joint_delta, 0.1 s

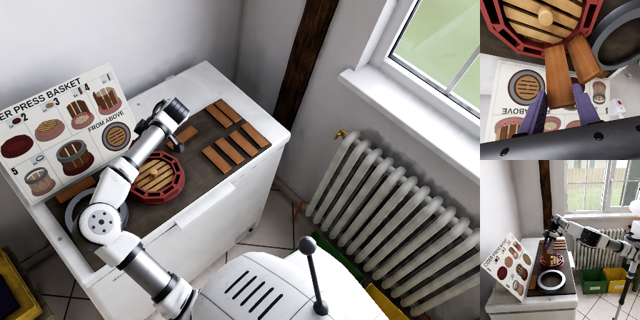R joints -30 115 91 92 96 99 77, 823 -79 171, 37 41 -84, -70 71 4, 37. Torso joints 569. Base. Camera 109 158 1167, 42 -40 -82, -57 -82 11

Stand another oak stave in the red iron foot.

R497494505483505490524489 B500500500
